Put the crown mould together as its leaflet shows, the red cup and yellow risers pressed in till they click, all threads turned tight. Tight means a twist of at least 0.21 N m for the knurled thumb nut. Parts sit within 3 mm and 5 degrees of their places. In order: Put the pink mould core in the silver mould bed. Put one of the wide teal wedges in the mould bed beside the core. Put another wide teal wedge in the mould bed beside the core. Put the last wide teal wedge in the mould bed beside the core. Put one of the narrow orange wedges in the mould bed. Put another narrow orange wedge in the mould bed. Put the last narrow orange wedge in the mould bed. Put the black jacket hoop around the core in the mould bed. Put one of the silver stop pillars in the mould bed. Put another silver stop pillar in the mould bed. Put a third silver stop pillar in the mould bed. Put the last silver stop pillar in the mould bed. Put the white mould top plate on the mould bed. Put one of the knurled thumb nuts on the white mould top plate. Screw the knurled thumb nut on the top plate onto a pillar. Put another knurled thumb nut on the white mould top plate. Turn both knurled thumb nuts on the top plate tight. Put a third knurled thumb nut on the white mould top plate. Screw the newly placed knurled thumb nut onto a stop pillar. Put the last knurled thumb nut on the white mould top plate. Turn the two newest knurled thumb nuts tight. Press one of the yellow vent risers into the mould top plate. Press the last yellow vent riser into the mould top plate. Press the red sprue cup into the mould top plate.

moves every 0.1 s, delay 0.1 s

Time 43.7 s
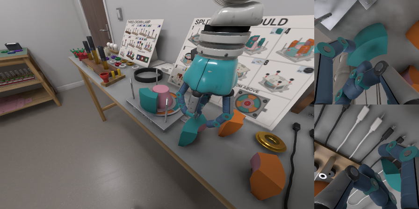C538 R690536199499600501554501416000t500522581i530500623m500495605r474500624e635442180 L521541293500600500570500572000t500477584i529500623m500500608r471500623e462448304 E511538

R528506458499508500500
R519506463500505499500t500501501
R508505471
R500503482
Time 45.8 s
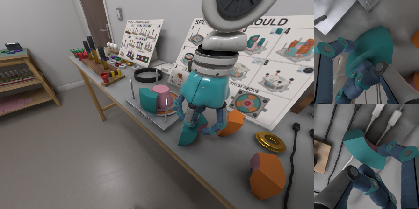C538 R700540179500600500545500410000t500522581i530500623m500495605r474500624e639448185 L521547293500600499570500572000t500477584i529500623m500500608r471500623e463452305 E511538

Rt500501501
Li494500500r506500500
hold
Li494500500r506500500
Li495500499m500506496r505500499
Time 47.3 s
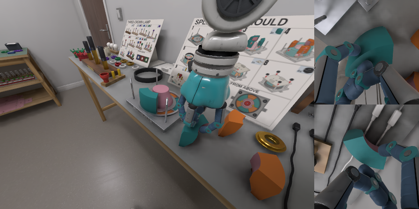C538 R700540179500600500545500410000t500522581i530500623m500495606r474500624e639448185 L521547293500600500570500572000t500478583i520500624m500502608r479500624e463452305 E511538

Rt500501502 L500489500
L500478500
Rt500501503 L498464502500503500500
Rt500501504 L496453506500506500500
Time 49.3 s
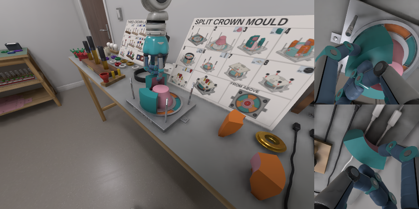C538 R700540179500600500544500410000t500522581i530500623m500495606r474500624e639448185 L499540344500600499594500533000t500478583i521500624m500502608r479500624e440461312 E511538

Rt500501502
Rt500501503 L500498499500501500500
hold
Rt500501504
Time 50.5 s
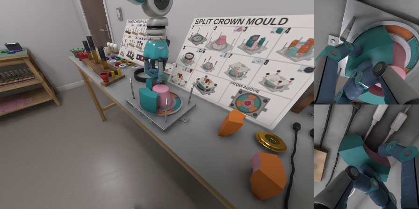C538 R700547180500600500544500410000t500522581i530500623m500495605r474500624e641452189 L499542344500600499595500531000t500478583i521500624m500502607r479500624e440461312 E511538

L500502499
Rt500501504
hold
Rt500501501
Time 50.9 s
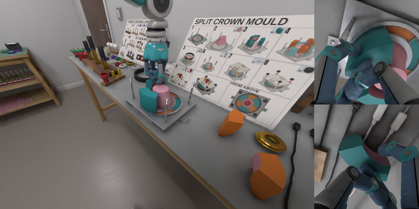C538 R700547180500600500544500410000t500522581i530500623m500495606r474500624e641452189 L499543344500600499595500531000t500478583i521500624m500502607r479500624e440462312 E511538

hold
Li505500500m500506496r496500500
Li504500499r495500500
Lt500499502i504500499r495500499
Rt500501502 Li505500499r494500500
Rt500501503 Lt500499500i506500501r493500501
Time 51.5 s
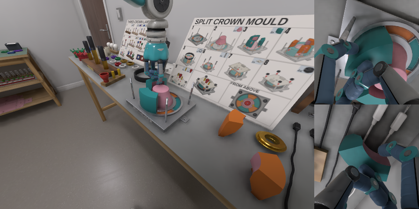C538 R700547180500600500544500410000t500522581i530500623m500495605r474500624e641452189 L499543344500600499595500531000t500478583i525500623m500502607r478500622e440462312 E511538

Lt500500499i504500501r492500503
Rt500501504 Lr494500502
Lr496500502
Rt500501501 Lt500499500m500506496r497500502
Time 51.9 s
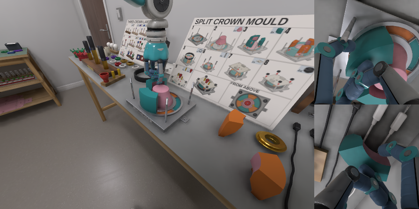C538 R700547180500600500544500410000t500522582i530500623m500495606r474500624e641452189 L499543344500600499595500531000t500479582i529500624m500503607r477500623e440462312 E511538

Lt500498501m500506496r499500502
L500500499
Lt500498502m500506495
Lm500506495r496500502
Rt500501502i495500501r506500500 Lr494500502
Rt500501503 Lt500499500r492500502
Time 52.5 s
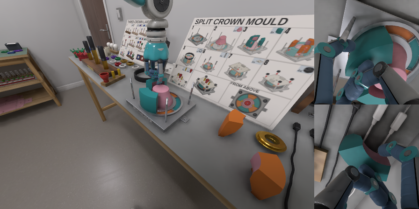C538 R700547180500600500544500410000t500522581i529500623m500495605r475500624e641452189 L499543344500600499595500531000t500478583i529500624m500503607r478500624e440462313 E511538

Ri495500501 Lm500506496r492500501
Rt500501504i493500500 Lr493500501
Ri494500499 Lr493500500
Rt500501501 Lr493500501
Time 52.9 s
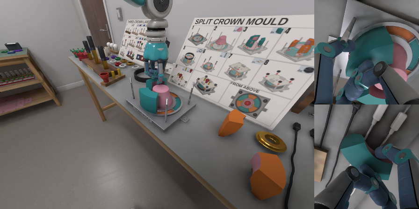C538 R700547180500600500544500410000t500522582i523500624m500495606r479500624e641452189 L499543344500600499595500531000t500478582i529500624m500504607r477500623e440462312 E511538

Ri494500498 Lt500499501r493500501
Ri492500498r502500498 Lt500499502r492500502
Ri491500497r503500498 Lm500506495r494500502
Ri491500497 Lt500499503r495500502
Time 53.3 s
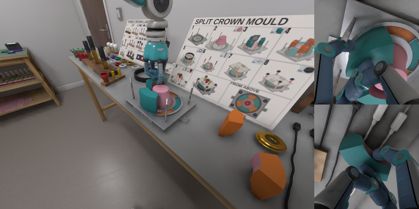C538 R700547180500600500544500410000t500522581i520500623m500495606r477500624e641452189 L499543344500600499595500531000t500478582i529500624m500504606r476500623e440462312 E511538

Rt500501502r507500497 Lr497500502
Ri494500497r510500497 Lt500499500m500506496
Lr498500502
Lr497500502
Lr496500502
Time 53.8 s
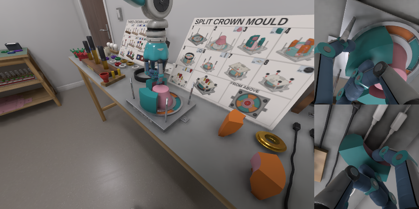C538 R700547180500600500544500410000t500522581i520500623m500495605r479500624e641452189 L499543344500600499595500531000t500478582i529500624m500504606r478500624e440462313 E511538

Lt500499501m500506495r494500502
Lr493500501
Lt500499502
Lr494500500
Lt500498503r493500500
hold
R500494501 L500494499t500499500r492500502
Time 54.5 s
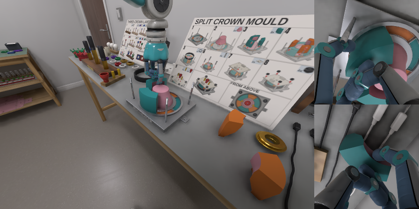C538 R700547180500600500544500410000t500522581i520500623m500495605r479500624e641452189 L499543344500600499595500531000t500478582i529500624m500504606r477500622e440462312 E511538

R500486505 L500485499m500506496r494500502
R492481513500499500500 L493475500r497500502
R481478524500497500500e486473479 L480468502r502500501
R472478532500495500500 L468467503t500499501r504500499
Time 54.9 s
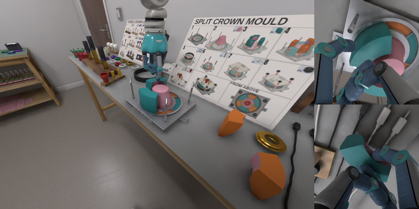C538 R696540186500600500545500411000t500522581i520500623m500495605r479500624e637444183 L495534345500600499595500531000t500478582i529500624m500504606r471500625e435456312 E511538

R465481534500493500500 L459471504
R462485535501490500500 L454475505t500499502i501500499
R460487533500488500500 L451478505
R458489532500486500500 L451479505t500498503
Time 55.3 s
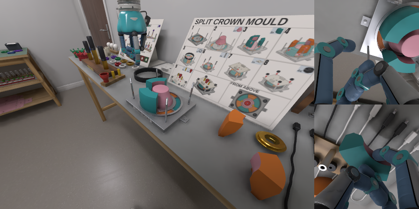C538 R680533201500600500557500418000t500522581i520500623m500495605r479500624e629433176 L476523347500600499595500531000t500478582i529500623m500504606r475500623e418448310 E511538

R457490532501485501500 L450480506
R457491532501484501500 L451482505t500499501
R457492530500484500500e492492496 L453484504e468491485
R456493530500483500500 L460487504e475492487
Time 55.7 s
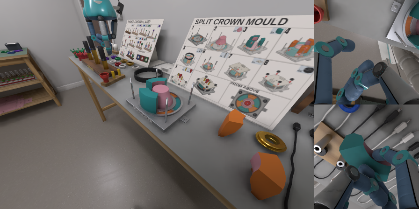C538 R661530215500600500575500434000t500522581i520500623m500495605r479500624e624427174 L454516349500600499595500531000t500478582i530500623m500504606r475500623e401444304 E511538

R456492530500483501500 L470492503
R457493529500484501500 L482496502
R457493530501484500500 L493498501t500499502m500506495
R456493529500483500500
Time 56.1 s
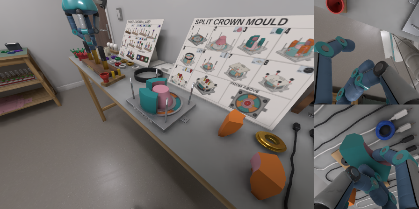C538 R642527228500600500589500455000t500522581i520500623m500495605r479500624e624426176 L446514350500600499595500531000t500478582i530500623m500504606r475500623e396443301 E511538

R456494529500483501500 Lt500499503
R456494529500484501500
R456494529500484500500
R456494529500484500500 Lt500499501
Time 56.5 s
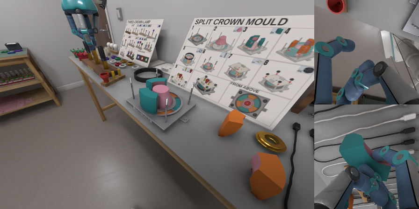C538 R622525241500600500598500479000t500522581i520500623m500495605r479500624e630430181 L446514350500600499595500531000t500478582i530500623m500504606r475500623e396443301 E511538

R456494529501484501500 Lt500499500
R459494527501484501500
R465495523500486500500 Lt500499501
R468496521500488500500e519544536
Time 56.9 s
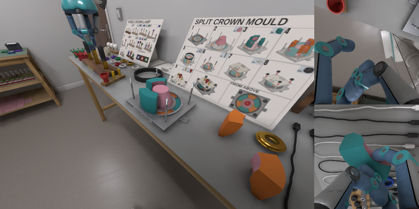C538 R604523253500600500600500503000t500522581i520500623m500495605r479500624e640444194 L446514350500600499595500531000t500478581i530500623m500505606r475500623e396443301 E511538

R466496522500488500500 Lt500499502
R460496526500486500500
R457494531501484500500 Lt500499503
R455495531501483500500e488541571 Lt500499504
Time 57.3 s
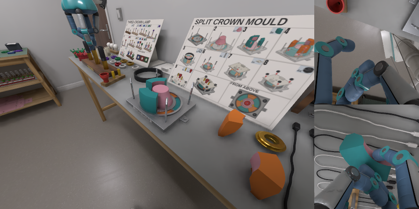C538 R587521264500600500597500524000t500522581i520500623m500495605r479500624e644469218 L446514350500600499595500531000t500478581i530500623m500505606r475500623e396443301 E511538

R454495529500483500500e479527570
R455495529500483500500e472520566 Lt500499501
R456496529500484501500e469512558
R456497529500484501500e467500552
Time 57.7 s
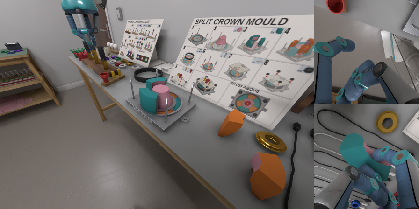C538 R568520278500600500588500548000t500522581i520500623m500495605r479500624e633478247 L446514350500600499595500531000t500478582i530500623m500504606r475500623e396443301 E511538

R456497530501483500500e464496548 L499498499
R456498530501483500500e462497543
R456498530500484501500e460497538 Lt500499502
R457498531500484501500e460497533
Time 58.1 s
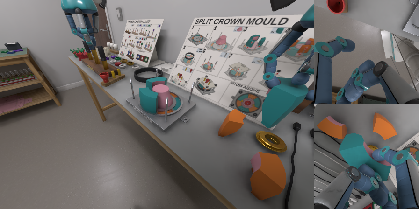C538 R548519291500600499573500568000t500522581i520500623m500495605r479500624e616477267 L446514350500600499595500531000t500478581i530500623m500505606r475500623e396443301 E511538

R458500531501484500500 Lt500499503
R458502531501484500500 Lt500499504
R459503532501484500500 Lt500499503
R460505534501485500500 Lt500499501
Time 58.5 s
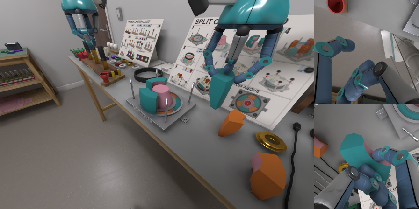C538 R530521306500600500554500584000t500522581i520500623m500495605r479500624e597476279 L446514350500600499595500531000t500478582i530500623m500504606r475500623e396443301 E511538

R462509535501488500500
R466515535500490500500
R475523532500493501500
R488531528501495501500
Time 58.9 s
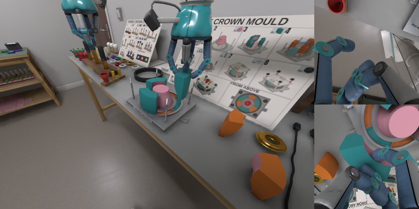C538 R515528321500600499540500592000t500522581i520500623m500495605r479500624e578477284 L446514350500600499595500531000t500478581i530500623m500504606r475500623e396443301 E511538

R499530519501497500500 Lt500499502
R506524509
R505514502 Lt500499503
R503504499 Lt500499504
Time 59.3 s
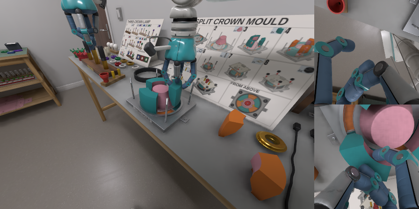C538 R516539327500600500538500593000t500522581i520500623m500495605r479500624e574482284 L446514350500600499595500531000t500478581i530500623m500504606r475500623e396443301 E511538

R501499499
Lt500499501
Lt500501504i497500500m500502500r503500500
Lt500523531i495500500m500471517r501500499
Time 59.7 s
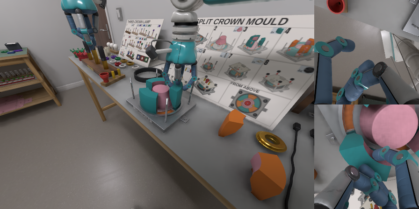C538 R516540327500600500538500593000t500522581i520500623m500495605r479500624e575482284 L446514350500600499595500531000t500478582i530500623m500504606r475500623e396443301 E511538

R499498498500499499500 Lt500549541i503500501m500463517r492500500
R499499498 Lt500558538i513500501m500458513r482500500
Lt500553516i522500500m500464504r475500500
R500501499 Lt500540504i527500500m500468501r472500500
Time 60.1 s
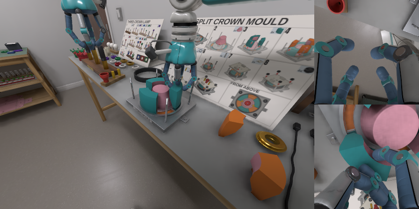C538 R516540326501600500537499593000t500522581i520500623m500495605r479500624e574482284 L446514350500600499595500531055t500532623i538500624m500464624r462500624e396443301 E511538

R500502499 Lt500534500i529500499m500470499r471500499
R500503499 Lt500527500i527500499m500473499r473500499
R500503499 Lt500518499r482500499
R500502498 Lt500509499
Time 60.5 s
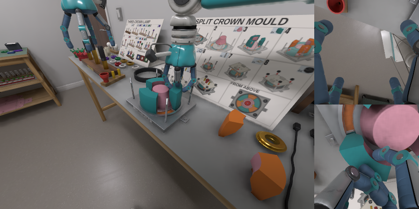C538 R516542326501600500537499593000t500522581i520500623m500495605r479500624e574483283 L446514350500600499595500531126t500569624i570500623m500430623r430500623e396443301 E511538

R500502498
R500501499
hold
hold
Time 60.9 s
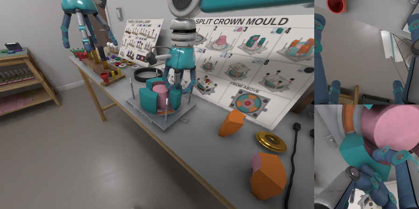C538 R516543326501600500537499593000t500522581i520500623m500495605r479500624e574484283 L446514350500600499595500531126t500573623i573500623m500427623r427500623e396443301 E511538

Rt500501501i505500500r494500500
Ri504500499r495500499
Ri504500499
Ri505500500r494500500
Rt500501502i507500501r497500501
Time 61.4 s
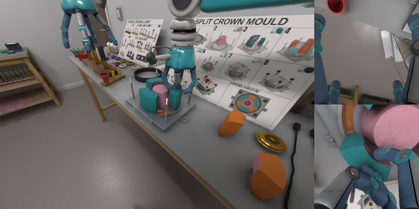C538 R516543326501600500537499593000t500522581i522500622m500495605r474500623e574484283 L446514350500600499595500531126t500573623i573500623m500427623r427500623e396443301 E511538

Ri509500502
Rt500501503i508500502
Ri506500502
Ri504500502
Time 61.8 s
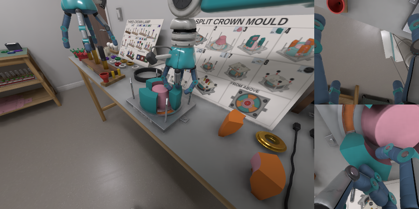C538 R516543326501600500537499593000t500522581i525500622m500495605r472500624e574484283 L446514350500600499595500531126t500573623i573500623m500427623r427500623e396443301 E511538

Rt500501501i502500502
Ri501500502
Ri500500502
R499498499i501500502
R500491499i503500501
R501483497t500501502i504500501
R506480487i502500500
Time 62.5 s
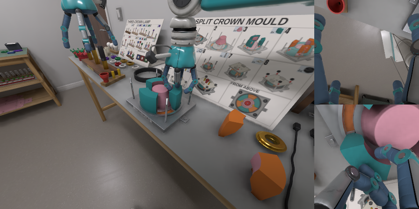C538 R516540326501600500537500593000t500522581i525500624m500495605r472500624e575482284 L446514350500600499595500531126t500573623i573500623m500427623r427500623e396443301 E511538

R512482476500501500500t500501503i500500499r499500500
R519488465500503500500t500501504i499500499
R523493457500504500500t500501503i499500499r499500499e539506489
R525496453499504500500t500501501r499500499
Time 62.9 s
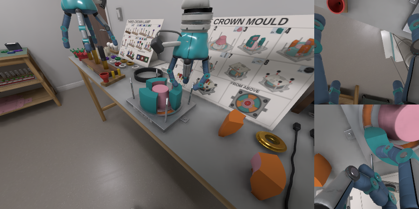C538 R522534314501600501539499592000t500522582i525500624m500495605r471500624e589482281 L446514350500600499595500531126t500573623i573500623m500427623r427500623e396443301 E511538

R524497453499503500500
R524499453500503500500
R524500454500504501500
R524501454499504501500
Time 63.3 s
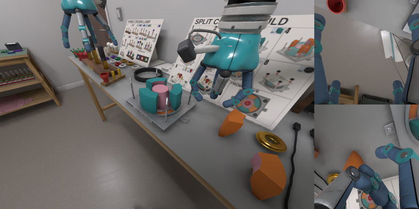C538 R533534294501600501544499590000t500522581i525500623m500495605r470500623e605484273 L446514350500600499595500531126t500573623i573500623m500427623r427500623e396443301 E511538

R523502454499504500500t500501502
R522505456499503500500
R521507460500503500500t500501503
R515510471t500501504
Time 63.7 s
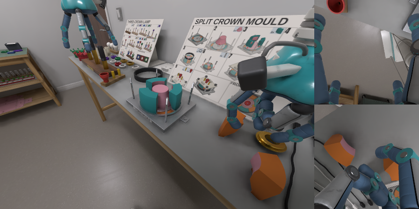C538 R543536275500600500549500587000t500522581i525500623m500495605r470500623e617486264 L446514350500600499595500531126t500573623i573500623m500427623r427500623e396443301 E511538

R508511483
R502507493499500500500t500501501
hold
hold
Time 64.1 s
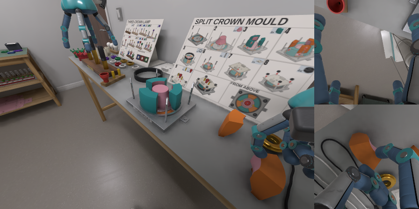C538 R547540269500600500550500586000t500522581i525500623m500495606r470500623e619488261 L446514350500600499595500531126t500573623i573500623m500427623r427500623e396443301 E511538

R500499499
R500500499
R500505500t500501502
R500511500
R500513499t500501503
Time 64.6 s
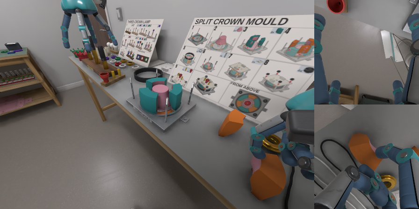C538 R547542269500600500551500586000t500522581i525500623m500495605r470500623e619490261 L446514350500600499595500531126t500573623i573500623m500427623r427500623e396443301 E511538

R500512499t500501504
R500507499t500501503
Rt500501501
hold
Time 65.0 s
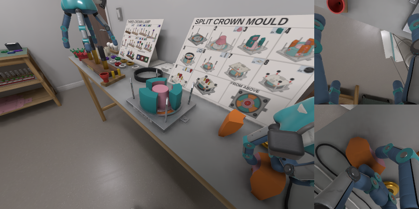C538 R547547269500600500550500586000t500522582i525500623m500495606r470500623e619492260 L446514350500600499595500531126t500573623i573500623m500427623r427500623e396443301 E511538

hold
Ri495500500r505500501
hold
Rt500501502r505500501
Rr507500500
